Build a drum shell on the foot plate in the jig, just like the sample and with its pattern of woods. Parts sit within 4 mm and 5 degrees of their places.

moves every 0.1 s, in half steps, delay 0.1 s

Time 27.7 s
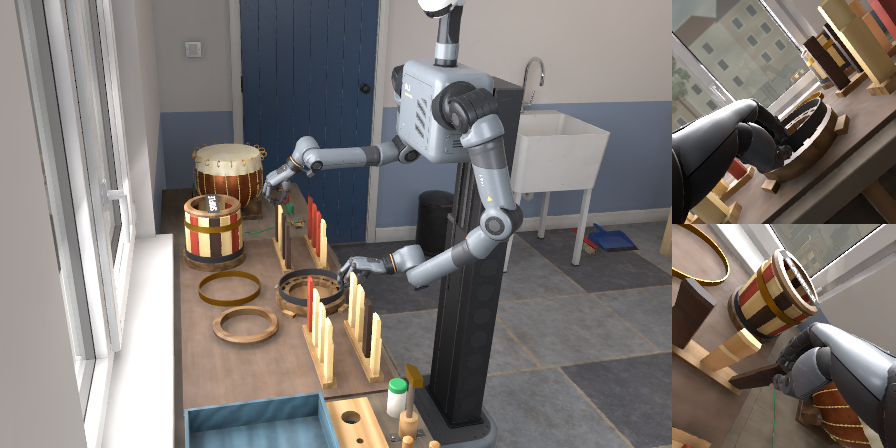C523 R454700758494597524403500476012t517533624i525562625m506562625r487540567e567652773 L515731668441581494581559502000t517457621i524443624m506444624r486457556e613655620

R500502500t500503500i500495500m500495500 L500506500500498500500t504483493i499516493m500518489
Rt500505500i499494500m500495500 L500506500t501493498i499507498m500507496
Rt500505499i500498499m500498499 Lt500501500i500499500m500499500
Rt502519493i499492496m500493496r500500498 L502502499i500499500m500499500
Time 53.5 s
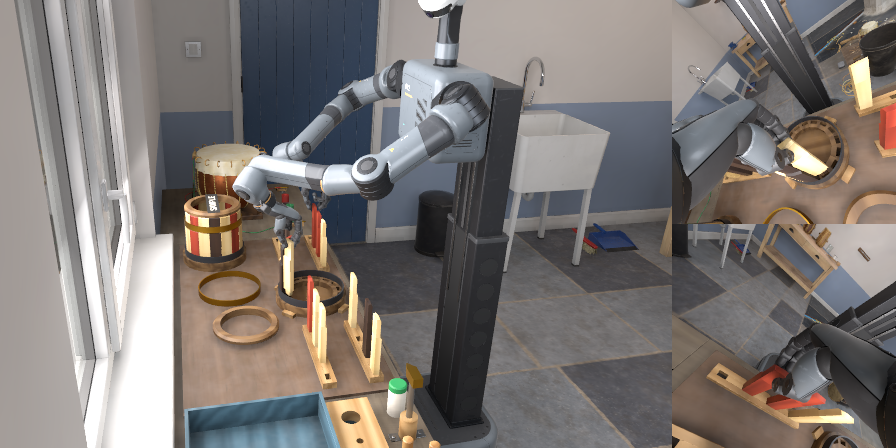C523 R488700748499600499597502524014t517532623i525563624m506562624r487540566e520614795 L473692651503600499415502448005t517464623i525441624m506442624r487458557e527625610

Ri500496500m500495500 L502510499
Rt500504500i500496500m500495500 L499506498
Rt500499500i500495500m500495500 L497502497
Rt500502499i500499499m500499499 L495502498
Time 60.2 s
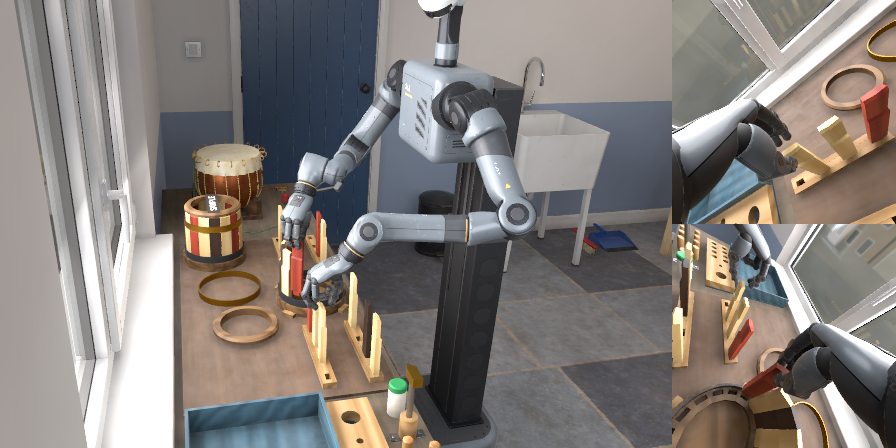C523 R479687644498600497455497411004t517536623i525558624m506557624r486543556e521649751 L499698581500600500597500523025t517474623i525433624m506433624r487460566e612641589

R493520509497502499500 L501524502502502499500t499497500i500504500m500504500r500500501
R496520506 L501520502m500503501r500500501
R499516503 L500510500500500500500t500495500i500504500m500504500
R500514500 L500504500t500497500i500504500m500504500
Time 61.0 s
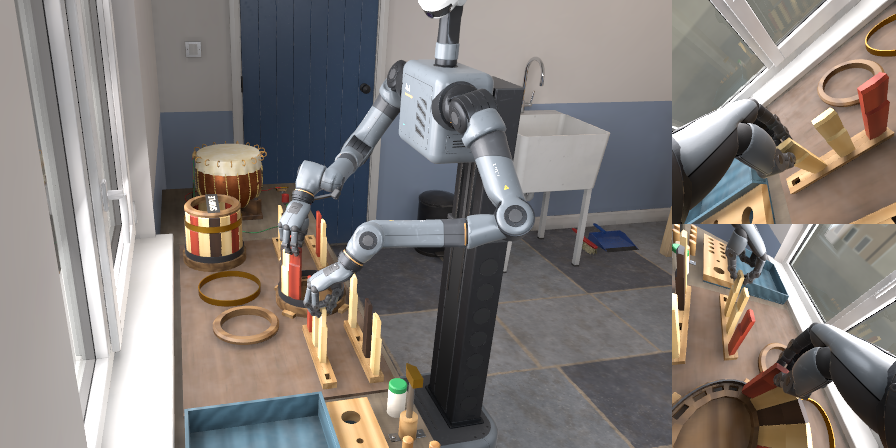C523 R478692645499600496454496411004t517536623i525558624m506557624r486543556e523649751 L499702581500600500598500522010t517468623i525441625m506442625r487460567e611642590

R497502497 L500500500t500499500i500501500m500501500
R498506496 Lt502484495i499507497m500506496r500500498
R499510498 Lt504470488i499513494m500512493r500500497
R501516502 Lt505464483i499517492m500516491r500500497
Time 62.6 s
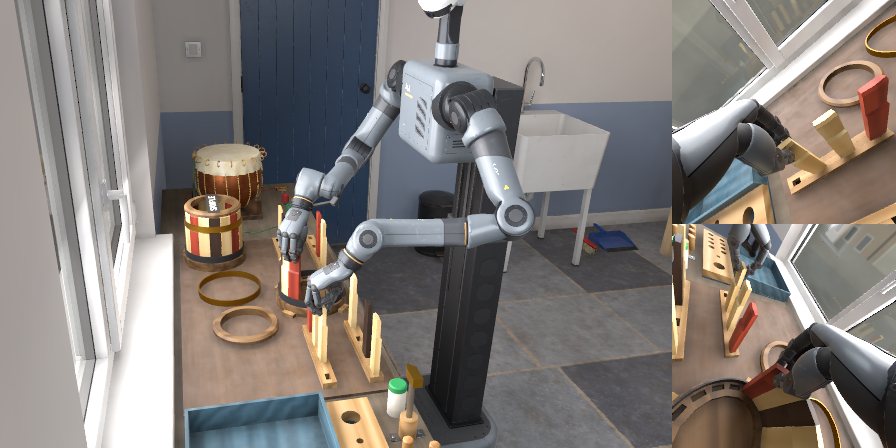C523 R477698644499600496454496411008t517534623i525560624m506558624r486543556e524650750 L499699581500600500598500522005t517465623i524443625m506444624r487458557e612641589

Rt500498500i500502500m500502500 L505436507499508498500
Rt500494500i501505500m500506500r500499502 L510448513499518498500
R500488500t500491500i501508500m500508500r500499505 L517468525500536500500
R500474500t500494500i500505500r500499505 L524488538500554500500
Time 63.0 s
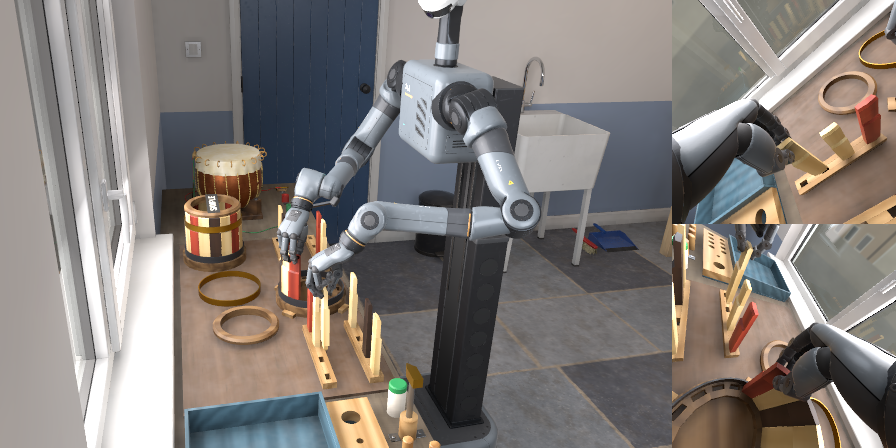C523 R477697644499600496454496411019t517529623i525565624m506564624r487542559e524650750 L501687584501600500600499507005t517465623i524443625m506444624r487458557e615634583

R500458504500502500500r500499506 L527496556500564500500
R498452512r500499505 L527498569503570501500
R493466535502508499500r500499504 L516500580503570501500
R487484562502516499500i500501500 L503500585502570499500
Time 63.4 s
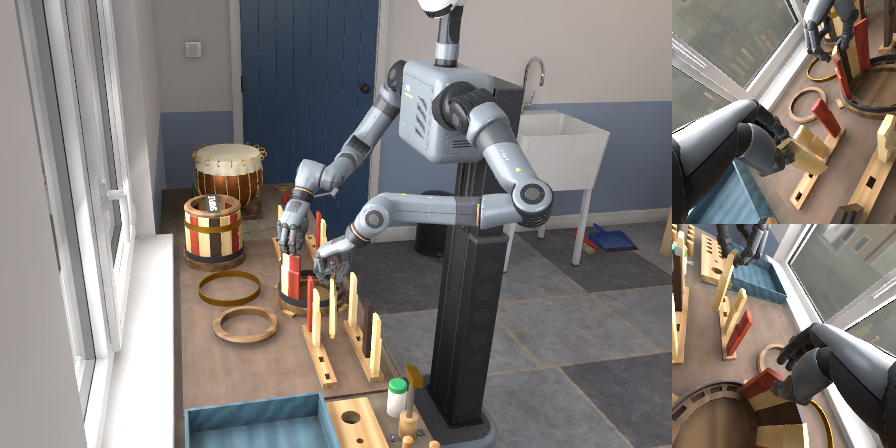C523 R477688648499600496452496412025t517526623i525568624m506568624r487540565e523649754 L506687597500600500591500459005t517465623i524443625m506444624r487458557e615622574

R483496589500524500500r500500501 L492500586502572499500e438488471
R479498611500528500500 L486500586502572499500
R476500620502530499500 L481498586503572501500
R476500620502530499500 L478498583503570501500
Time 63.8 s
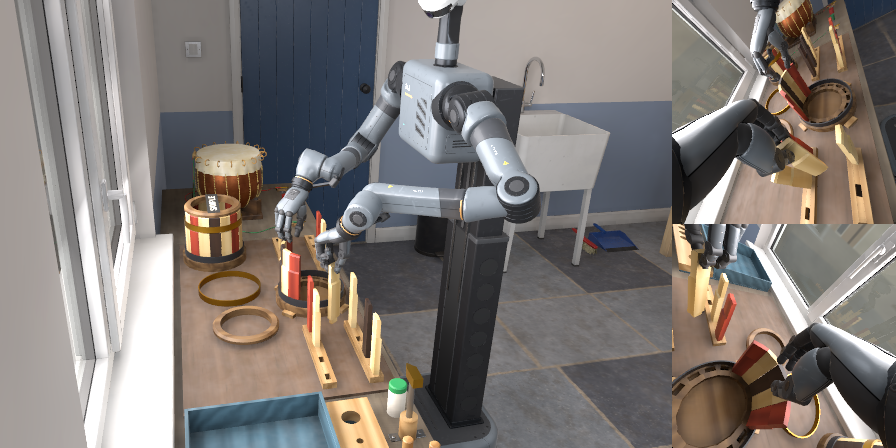C523 R473688667498600496438496422026t517526623i525568624m506568624r487540566e532648769 L505687613501600500562500422005t517465623i524443625m506444624r487458557e599622569

R476502620502530499500 L468500580502570499500
R476502620504530498500 L460500575502570499500
R474500621504530498500 L456498570502570499500
R476500620502530499500 L455500564502566499500
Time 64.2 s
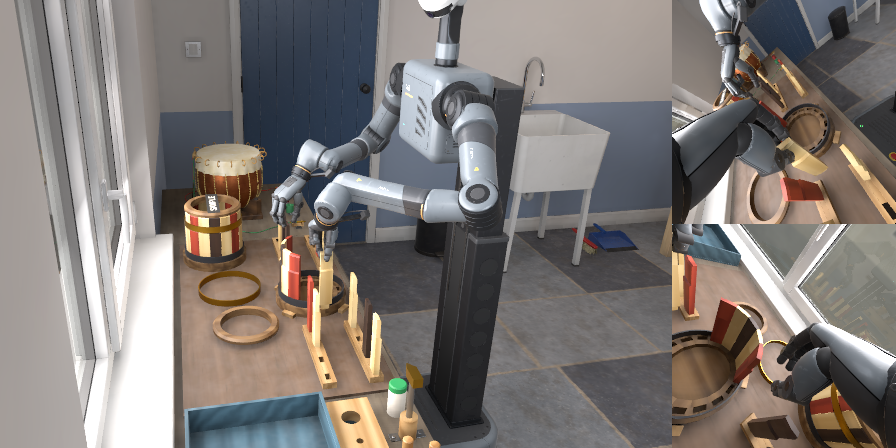C523 R468688693499600498422498438026t517526623i525568624m506568624r487540566e543644783 L498687630501600501514501401005t517465623i524443625m506444624r487458557e576628573

R477502622502532499500 L459500554503552501500
R477502622502532499500 L468502543501536502500
R478508620502530499500 L479502528500520500500
R478518615502528499500 L487502516
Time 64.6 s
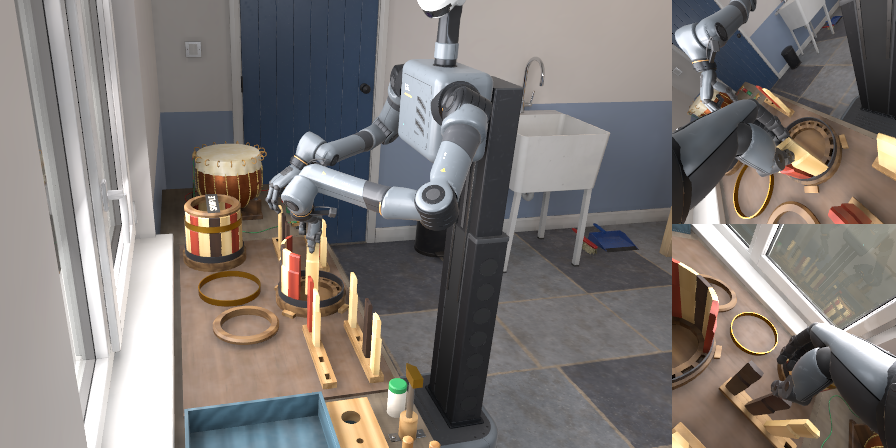C523 R462688720499600499409499458026t517526623i525568624m506568624r487540566e553638792 L490687641501600501478501402005t517465623i524443625m506444624r487458557e559630580

R482526598502524499500 L494502507
R487528577502520499500e520490511
R492522549502514499500
R496510521
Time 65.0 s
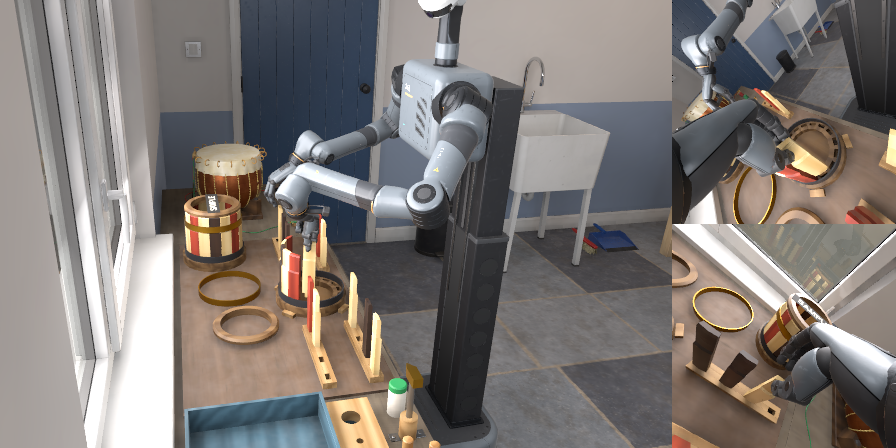C523 R459694740500600500403500474026t517526623i525568624m506568624r487540566e558635795 L489688642502600501477502403005t517465623i524443625m506444624r487458557e558631581

R499504507
hold
hold
hold
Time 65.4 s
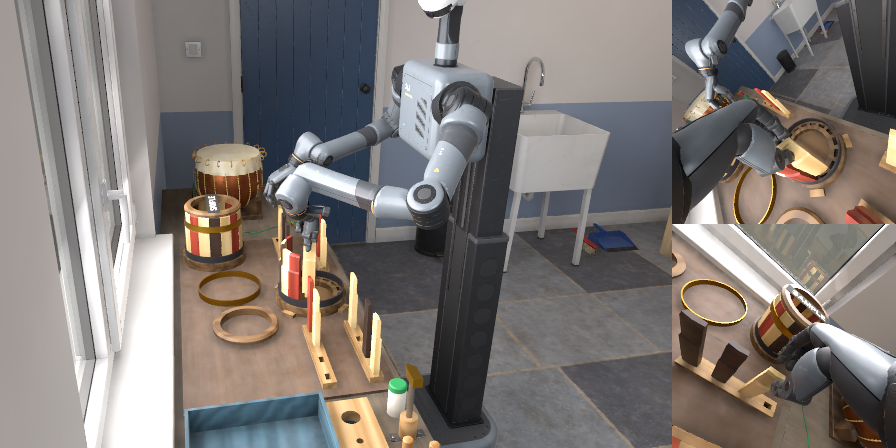C523 R458695741500600500403500475026t517526623i525568624m506568624r487540566e558635795 L489688642502600501477502403005t517465623i524443625m506444624r487458557e558631581

R499504498500502500500t500501500 L495502504500502500500
R501512497t501508499i500497500m500496499r500500499 L492506506500504500500
R501520497t500504500i500496500m500496500r500500501 L488514507499504498500
R499526498m500496500r500500501 L490520506
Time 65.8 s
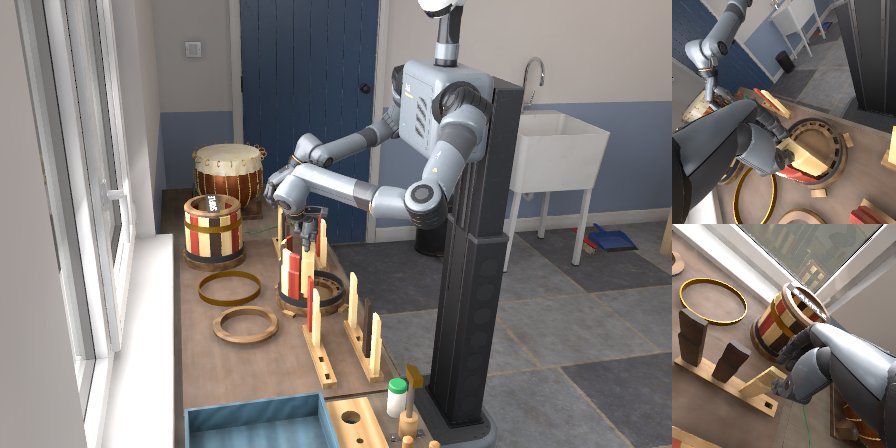C523 R458697741500600500403500476018t517531623i525566624m506565624r487540566e559637794 L487689643502600501475502403005t517465623i524443625m506444624r487458557e556631583

R499520498t500501501i500496500m500496501 L493520505500502500500
R502512499i500496500m500496500 L498516501
Rt500503500i500496500m500495500 L499514498
Rt500504500i500496500m500495500 L502512499
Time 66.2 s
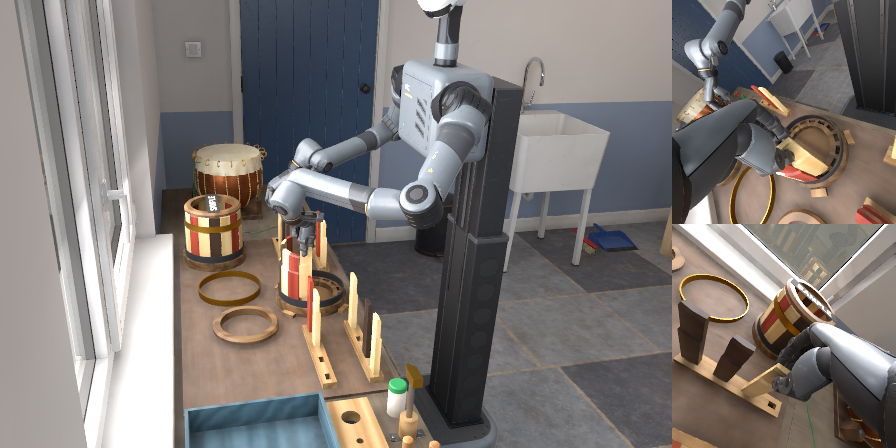C523 R458700741500600500403500476011t517532624i525561624m506559625r487540567e559638793 L486694644502600501474502403005t517465623i524443625m506444624r487458557e555632584

Rt500504500i500496500m500495500 L501506497
Rt500499500i500496500m500500499 L498502496
Rt501508498i500497499m500496498r500500499 L498502494
Rt502522492i499491496m500490495r500500497 L498502496
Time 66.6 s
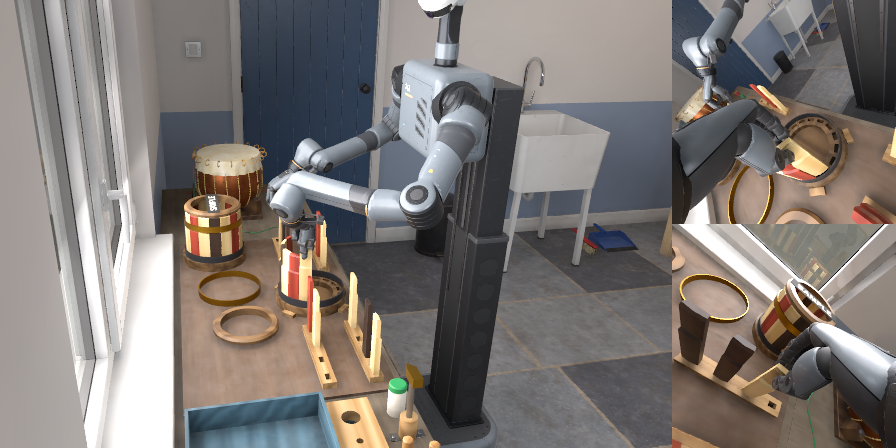C523 R458700741500600500403500476009t517532624i525558625m506558624r487540567e559638793 L486695643502600501474502403005t517465623i524443625m506444624r487458557e555633584

Rt504535484i499485493m500484492 L501506497
Rt505536482i499483493m500483491r500500497 L502510499
Ri499483493m500482491r500500497 L500516500
Rr500500497 L501518502
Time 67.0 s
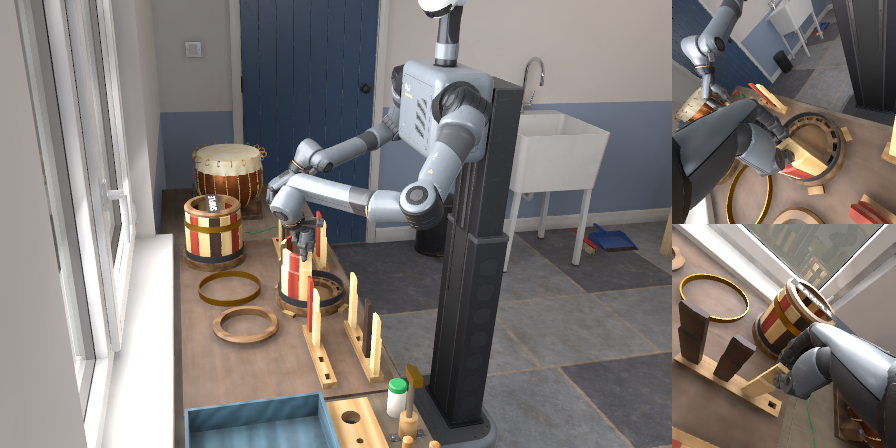C523 R458700741500600500403500476005t517535623i525558624m506557624r487540562e559638793 L486697643502600501474502403005t517465623i524443625m506444624r487458557e555633585

Ri499482492r500500497 L501518502
Rr500500497 L500514500
hold
Rr500501497
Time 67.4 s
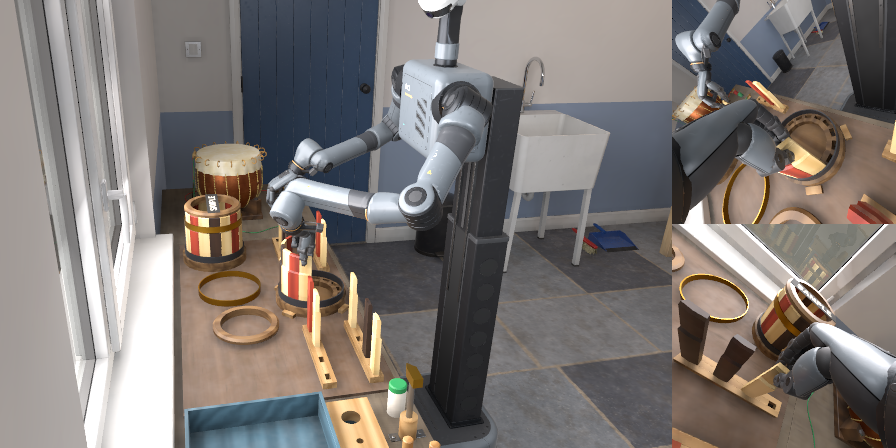C523 R458700741500600500403500476005t517535623i525558624m506557624r487540559e559638793 L486699643502600501474502403005t517465623i524443625m506444624r487458557e555634586

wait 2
Rr500501499 L500502500t502482494i499511496m500509496
Lt499500500i500501500m500501500
Lt500501500i500499500m500499500
Lt500501500i500498500m500498500
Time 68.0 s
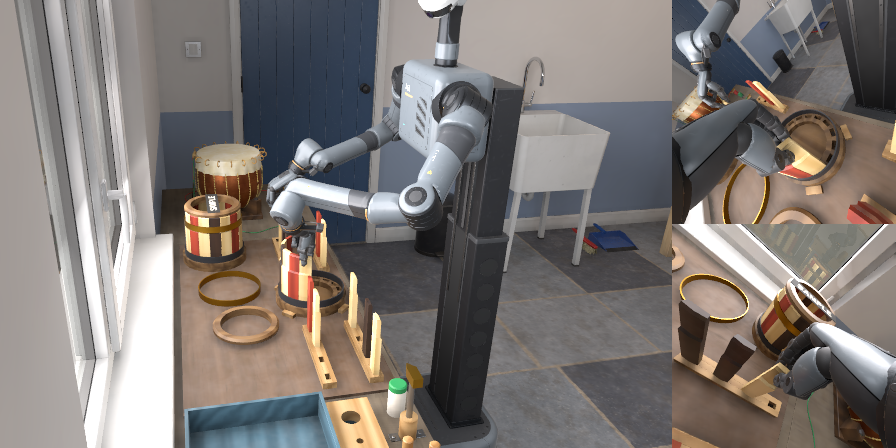C523 R458700741500600500403500476005t517535623i525558624m506557624r487542557e559638793 L486699643502600501474501403008t516467623i524442625m506443625r487458557e555634586

Lt500501500i500498500m500498500
Lt500502500i500497500m500497500
Lt500508500i501492500m500491500r500501503
Lt501507500r500501505
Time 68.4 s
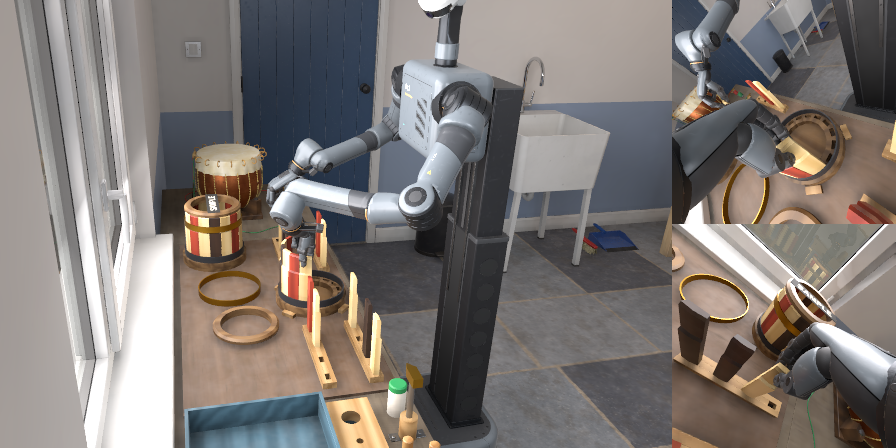C523 R458700741500600500403500476005t517535623i525558624m506557624r486542557e559638793 L486700643502600501474501403016t516471623i525437625m506438625r487458558e555634586

Lt500504500m500494500r500501505
Lt500501500r500501506
R500494500
R500486500 Lr500500503
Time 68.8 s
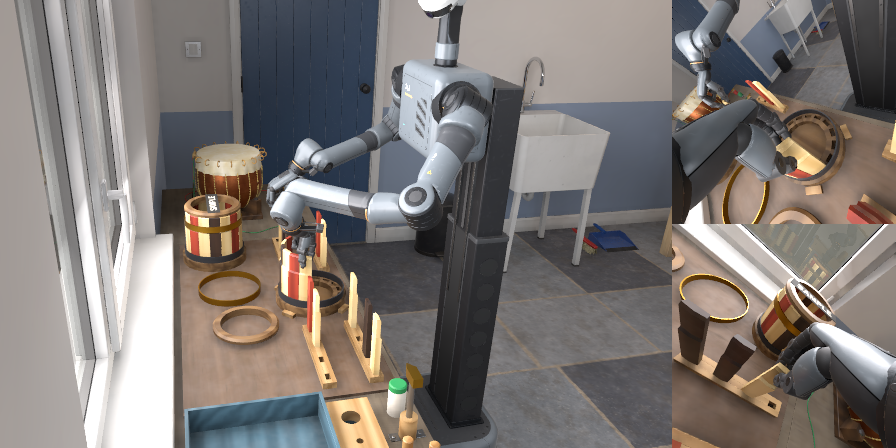C523 R458700741500600500403500476005t517535623i525558624m506557624r486542557e559638793 L486700643502600501474502403026t517475623i525432625m506432625r487460565e555634586

R500466500
R500442500 Lr500500501
R506436498500494500500 L502492499
R513446495500484500500 L502480499
